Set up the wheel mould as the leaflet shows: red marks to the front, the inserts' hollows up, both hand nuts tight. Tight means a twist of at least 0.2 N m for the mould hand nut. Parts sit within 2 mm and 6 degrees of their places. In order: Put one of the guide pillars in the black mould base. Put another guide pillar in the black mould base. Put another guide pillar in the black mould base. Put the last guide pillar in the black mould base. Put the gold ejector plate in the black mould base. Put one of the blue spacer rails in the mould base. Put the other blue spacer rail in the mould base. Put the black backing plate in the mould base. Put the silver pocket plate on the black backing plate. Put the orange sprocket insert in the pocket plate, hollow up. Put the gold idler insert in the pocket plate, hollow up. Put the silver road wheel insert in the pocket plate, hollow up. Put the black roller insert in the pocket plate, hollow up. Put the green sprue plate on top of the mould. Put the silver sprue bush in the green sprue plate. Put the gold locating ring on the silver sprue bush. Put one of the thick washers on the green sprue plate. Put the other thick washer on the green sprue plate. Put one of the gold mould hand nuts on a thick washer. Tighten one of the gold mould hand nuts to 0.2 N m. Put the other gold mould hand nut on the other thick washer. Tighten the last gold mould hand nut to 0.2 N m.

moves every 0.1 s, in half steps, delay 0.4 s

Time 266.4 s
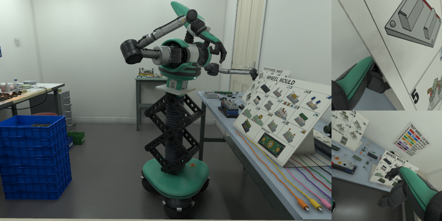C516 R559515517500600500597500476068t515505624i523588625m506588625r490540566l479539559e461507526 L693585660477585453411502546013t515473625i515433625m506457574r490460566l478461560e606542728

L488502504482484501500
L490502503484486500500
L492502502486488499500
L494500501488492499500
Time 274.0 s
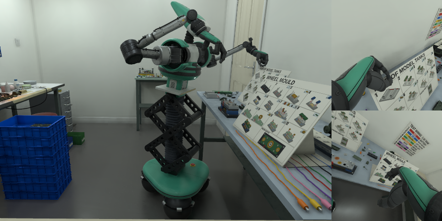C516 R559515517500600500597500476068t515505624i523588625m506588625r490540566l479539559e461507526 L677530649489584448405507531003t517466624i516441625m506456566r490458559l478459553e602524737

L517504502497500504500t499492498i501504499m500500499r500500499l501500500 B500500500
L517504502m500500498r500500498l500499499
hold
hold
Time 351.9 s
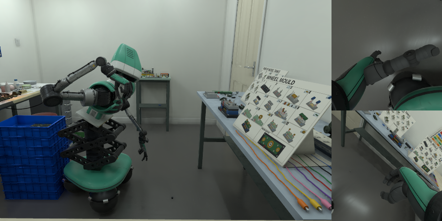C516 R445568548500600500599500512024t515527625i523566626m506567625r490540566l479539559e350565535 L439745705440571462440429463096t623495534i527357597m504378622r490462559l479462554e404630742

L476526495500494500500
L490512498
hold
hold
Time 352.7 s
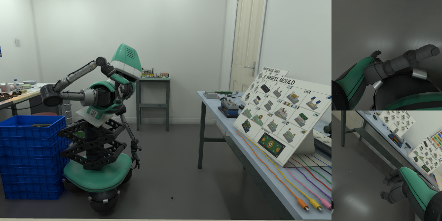C516 R445568548500600500599500512024t515527625i523566626m506567625r490540566l479539559e350565535 L426761701446571455445429455096t623495534i527357597m504378622r490462559l479462554e400636732

B522502451
B526502441
B527503438
B525503442
B521502453
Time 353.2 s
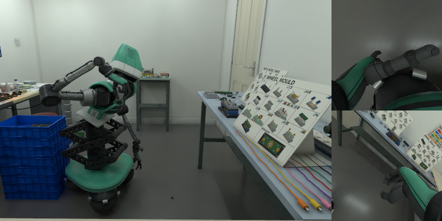C516 R442568543500600500600500504024t515527625i523566626m506567625r490540566l479539559e346565538 L434761697443571459442430459096t623495534i527357597m504378622r490462559l479462554e414636729

B514501469
B506501485
L498498500500498498500 B505502486
B511505472
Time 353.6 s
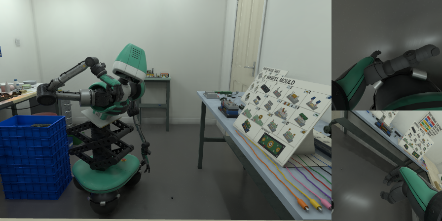C516 R435568532500600500599500487024t515527625i523566626m506567625r490540566l479539559e339565543 L454761685436571469436429470096t623495534i527357597m504378622r490462559l479462554e439636721

L502500500500500500500 B518508456
L502502500 B523509445
B525510439
B524510440
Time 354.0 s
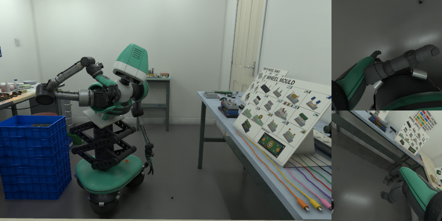C516 R430568529501600500598500481024t515527625i523566626m506567625r490540566l479539559e337565546 L459761680435572473434430473096t623495534i527357597m504378622r490462559l479462554e447636717

B521509448
B516506461
B509504478
B504503487
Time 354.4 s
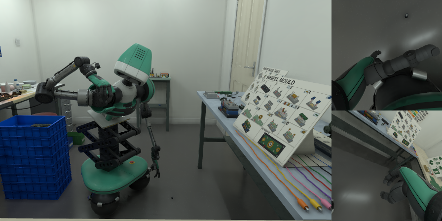C516 R422568522500600500593500464024t515527625i523566626m506567625r490540566l479539559e332565556 L476761667432571485430430485096t623495534i527357597m504378622r490462559l479462554e470636705

B506505480
B512510465
B518514451
B521516442
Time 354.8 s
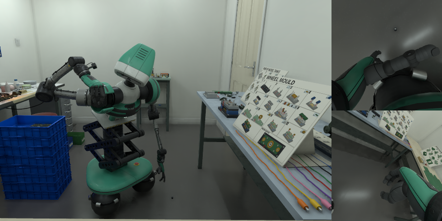C516 R416568520500600500590500456024t515527625i523566626m506567625r490540566l479539559e330565562 L484761659430571492429430492096t623495534i527357597m504378622r490462559l479462554e480636699

B522517439
B520516443
B516512453
B510508469
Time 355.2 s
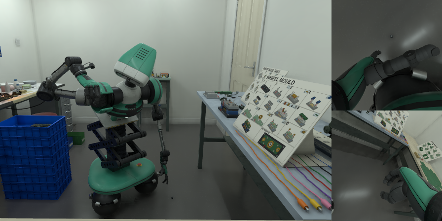C516 R410568519500600500584500445024t515527625i523566626m506567625r490540566l479539559e329565572 L493761649430571500429430500096t623495534i527357597m504378622r490462559l479462554e496636688

hold
hold
hold
hold
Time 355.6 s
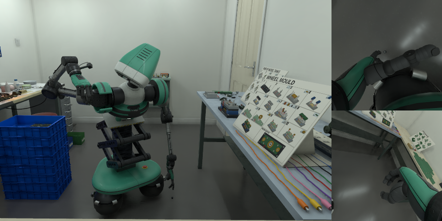C516 R401568520500600500574500433024t515527625i523566626m506567625r490540566l479539559e329565584 L503761636430571511430430511096t623495534i527357597m504378622r490462559l479462554e511636675

hold
hold
hold
hold
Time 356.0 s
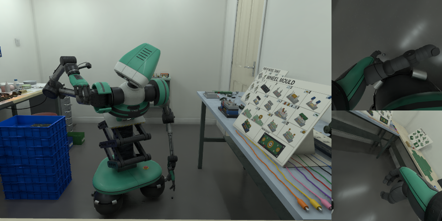C516 R400568520500600500573500432024t515527625i523566626m506567625r490540566l479539559e329565584 L504761635431571511430430512096t623495534i527357597m504378622r490462559l479462554e511636675

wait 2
L504512498501500502500i500501502
L505526498
L507532497501500502500
L508532499502500504500i500499499
L508530499
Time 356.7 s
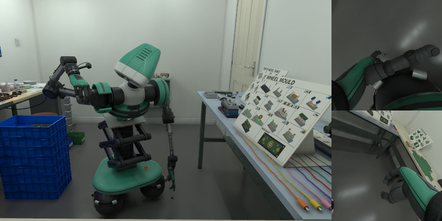C516 R400568520500600500573500432024t515527625i523566626m506567625r490540566l479539559e329565584 L504761635431571511430430512096t623495534i527357597m504378622r490462559l479462554e511637674

L507526497501500502500
L504522498
L504516498
L502508499500500500500
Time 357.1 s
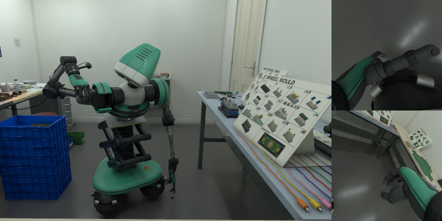C516 R400568520500600500573500432024t515527625i523566626m506567625r490540566l479539559e329565584 L505768635429569512432428511096t623495534i527357598m504378622r490462559l479462554e511641665

hold
hold
L501500502
hold
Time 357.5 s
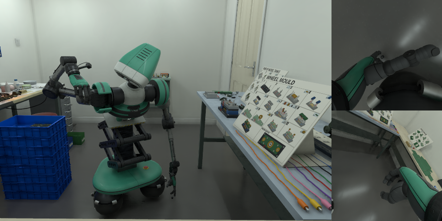C516 R400568520500600500573500432024t515527625i523566626m506567625r490540566l479539559e329565584 L507772634428569512432427511096t623495533i527357597m504378622r490462559l479462554e511643660

hold
hold
L501508502499500503500
L501518502
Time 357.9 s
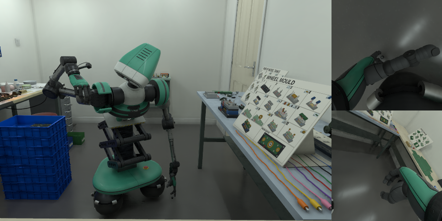C516 R400568520500600500573500432024t515527625i523566626m506567625r490540566l479539559e329565584 L507773634428568512432427511096t623495533i527357597m504378622r490462559l479462554e511643660

L500518500
L500516500
L500514500
L500510500
L500508500
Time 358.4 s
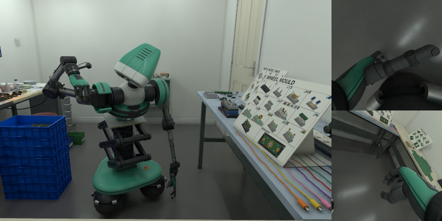C516 R400568520500600500573500432024t515527625i523566626m506567625r490540566l479539559e329565584 L507775634427568512433426511096t623496533i527357597m504378622r490462559l479462554e510645655

L500506500
hold
hold
hold
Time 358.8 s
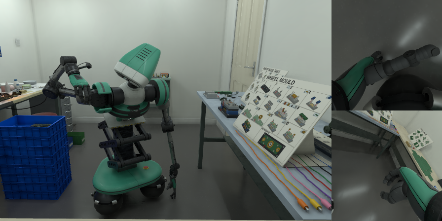C516 R400568520500600500573500432024t515527625i523566626m506567625r490540566l479539559e329565584 L507778635427568512433426511096t623496533i527357597m504378622r490462559l479462554e509647650

hold
hold
hold
L500500500
hold
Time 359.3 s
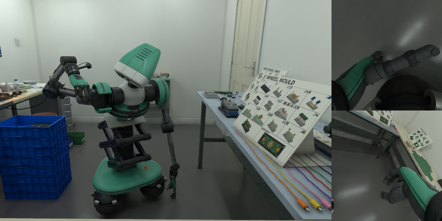C516 R400568520500600500573500432024t515527625i523566626m506567625r490540566l479539559e329565584 L507778635427568512433427511096t623496533i527357597m504378622r490462559l479462554e509647649

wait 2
Li498501502
Li497501502
hold
Li499502503
Li500503504
Li500503503
Li500502503
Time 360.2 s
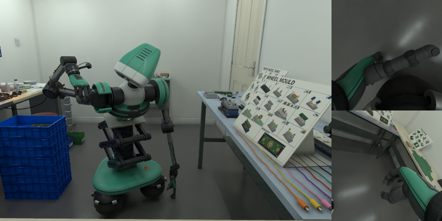C516 R400568520500600500573500432024t515527625i523566626m506567625r490540566l479539559e329565584 L507778635427568512433427511096t623496533i524357599m504378622r490462559l479462554e509647649

Li499503503
Li499503503
Li500502502
Li500502502m500500501
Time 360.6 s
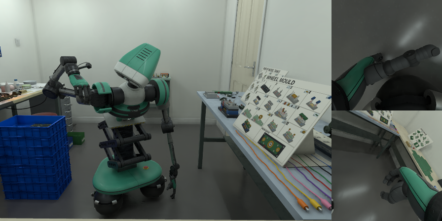C516 R400568520500600500573500432024t515527625i523566626m506567625r490540566l479539559e329565584 L507778635427568512433427511096t623496533i524362604m504378622r490462559l479462554e509647649

Li499503503m500501501
Lm500501501
Lm501500500
Lm501498499
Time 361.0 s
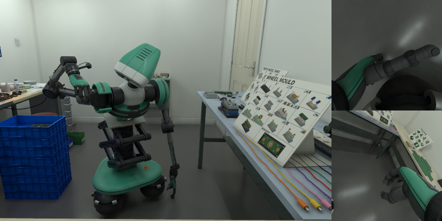C516 R400568520500600500573500432024t515527625i523566626m506567625r490540566l479539559e329565584 L507778635428568512433427511096t623496533i524364606m504379622r490462559l479462554e509647649

Lm502496498
hold
Lm502496498
Lm502496498
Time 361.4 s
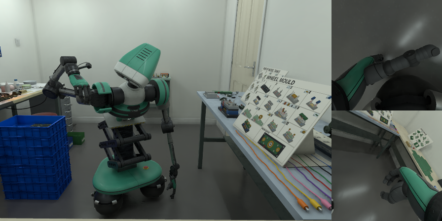C516 R400568520500600500573500432024t515527625i523566626m506567625r490540566l479539559e329565584 L507778635428568512433427511096t623496533i524366607m504380623r490462559l479462554e509647649

hold
hold
L500498500
L500496500
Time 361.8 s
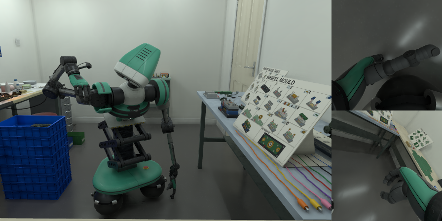C516 R400568520500600500573500432024t515527625i523566626m506567625r490540566l479539559e329565584 L507778635428568512433427511096t623496533i524366607m504379623r490462559l479462554e509647649

L500494500m501497499
L500490500
L500486500m501499500
L500484500i499501501m500501501
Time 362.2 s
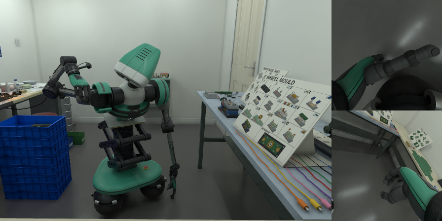C516 R400568520500600500573500432024t515527625i523566626m506567625r490540566l479539559e329565584 L507778635428568512433427511096t623496533i525365607m504378622r490462559l479462554e509647650

L502482499i500501501
L500478500
L501476502m499501500
L500476500
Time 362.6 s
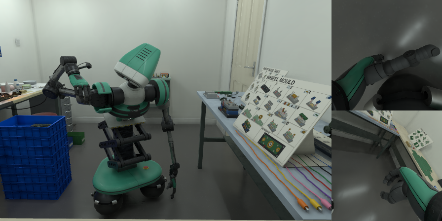C516 R400568520500600500573500432024t515527625i523566626m506567625r490540566l479539559e329565584 L507776635428568512433427511096t623496533i523367608m505377622r490462559l479462554e510645655

L500484500500500500500
hold
L500498500
hold
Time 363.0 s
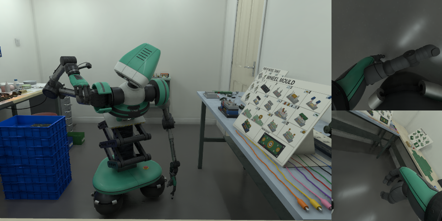C516 R400568520500600500573500432024t515527625i523566626m506567625r490540566l479539559e329565584 L507771635428568512433427511096t623496533i523367609m504379623r490462559l479462554e511642662

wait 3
Li502499499m500497499
hold
Lm500497499
hold
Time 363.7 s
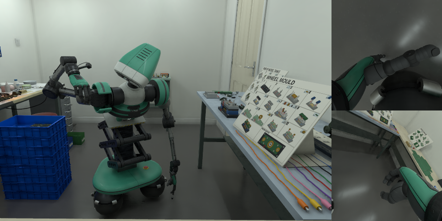C516 R400568520500600500573500432024t515527625i523566626m506567625r490540566l479539559e329565584 L507770635428568512433427511096t623496533i524367609m504378622r490462559l479462554e512642664

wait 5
Lm500496498
hold
hold
Lm500498499
hold
hold
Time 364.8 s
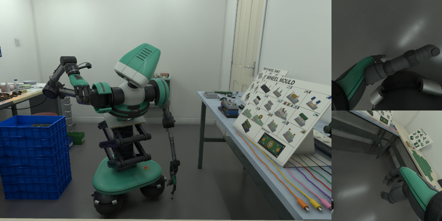C516 R400568520500600500573500432024t515527625i523566626m506567625r490540566l479539559e329565584 L507770635428568512433427511096t623496533i525368609m504372620r490462559l479462554e512642664

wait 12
L492506493507500501500i501495495
L487510486512500501500
L492506486509500500500i501495495
Li501495495
hold
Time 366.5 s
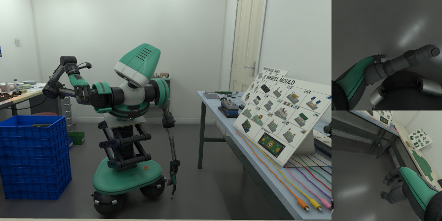C516 R400568520500600500573500432024t515527625i523566626m506567625r490540566l479539559e329565584 L506770634427567513433426510096t623496533i525367609m504371619r490462559l479462554e511642662

Li501495495
Li500495495
Li500495495
Li500495495
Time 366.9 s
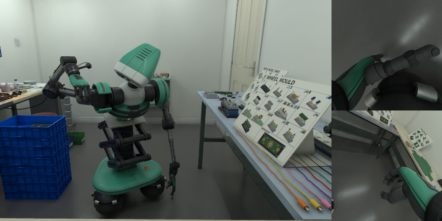C516 R400568520500600500573500432024t515527625i523566626m506567625r490540566l479539559e329565584 L505771633427567516434426507096t623496533i526364606m504371619r490462559l479462554e511644659

Li501496495
Li501496495
Li501496495
Li500496494
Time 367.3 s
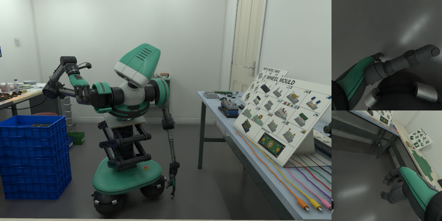C516 R400568520500600500573500432024t515527625i523566626m506567625r490540566l479539559e329565584 L505771633427567516434426507096t623496533i526359600m504371619r490462559l479462554e511644659

Li500497496
hold
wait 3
L497498499
hold
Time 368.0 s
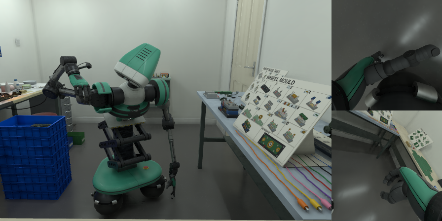C516 R400568520500600500573500432024t515527625i523566626m506567625r490540566l479539559e329565584 L505771633427567516434426507096t623496533i527355596m504371619r490462559l479462554e511644659

hold
L500500500
hold
L500502500i500498497
L500510500501500502500
L502518499
L502520499
L501520502
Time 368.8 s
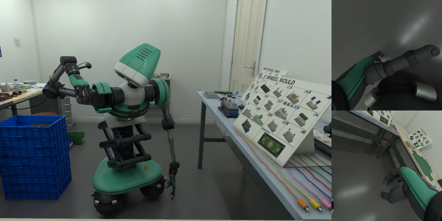C516 R400568520500600500573500432024t515527625i523566626m506567625r490540566l479539559e329565584 L505771632427567516434426507096t623496533i527355596m504371619r490462559l479462554e511644659

L498516501
L499512498
hold
hold
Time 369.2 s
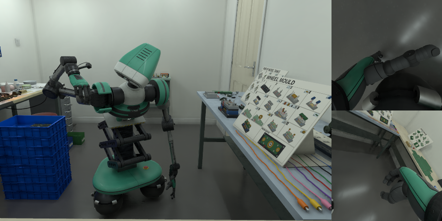C516 R400568520500600500573500432024t515527625i523566626m506567625r490540566l479539559e329565584 L505775633426566516434425507096t623496533i527355596m504371619r490462559l479462554e510646652

hold
hold
L501502502
L500504500498500501500
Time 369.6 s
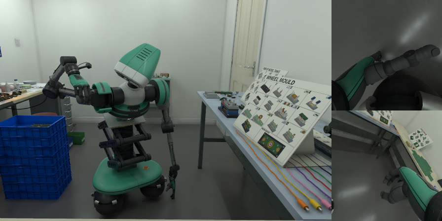C516 R400568520500600500573500432024t515527625i523566626m506567625r490540566l479539559e329565584 L505777632427566516434425507096t623496533i527355596m504371619r490462559l479462554e509647649

hold
L500500500
hold
hold
L500500500
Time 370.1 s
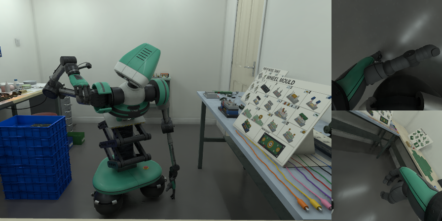C516 R400568520500600500573500432024t515527625i523566626m506567625r490540566l479539559e329565584 L505778633426566516434425507096t623496533i527355596m504371619r490462559l479462554e509647648

L500502500
hold
hold
L500500500
hold
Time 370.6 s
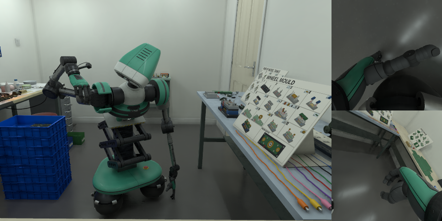C516 R400568520500600500573500432024t515527625i523566626m506567625r490540566l479539559e329565584 L505778633426566516434425507096t623496533i527355596m504371619r490462559l479462554e509647647

hold
L500502500
hold
Lm501499500
Lm501497500
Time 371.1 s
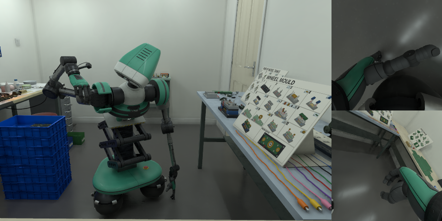C516 R400568520500600500573500432024t515527625i523566626m506567625r490540566l479539559e329565584 L505778633426566516434425507096t623496533i527355595m504371619r490462559l479462554e509647647

Lm502497499
Lm502496498
Li499505506m503494496
Li498507508m503492495
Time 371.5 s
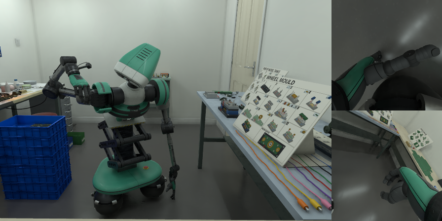C516 R400568520500600500573500432024t515527625i523566626m506567625r490540566l479539559e329565584 L506778632427566515434425507096t623496533i527355595m504372620r490462559l479462554e509647646

Li498508508m503491494
Li498508508m502490494
Li496508507
Li494508507
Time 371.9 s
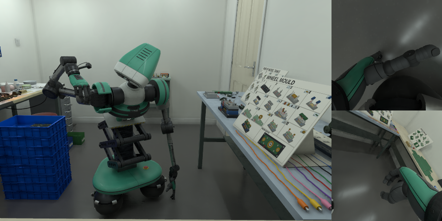C516 R400568520500600500573500432024t515527625i523566626m506567625r490540566l479539559e329565584 L506778633427567516434426507096t623496533i526360601m504372620r490462559l479462554e509647646

Li495509507m502491495
Li500506504m501491495
Li502502501
Li503497498m500492495
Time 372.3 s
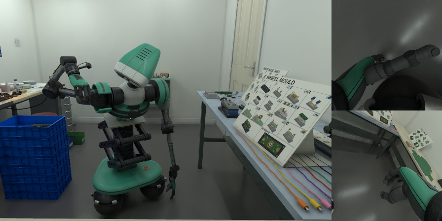C516 R400568520500600500573500432024t515527625i523566626m506567625r490540566l479539559e329565584 L505778633427566516434425507096t623496533i523370610m504371619r490462559l479462554e509647646

Li502496497
Li501496497m500492496
Li501497498m500493497
Lm500494497
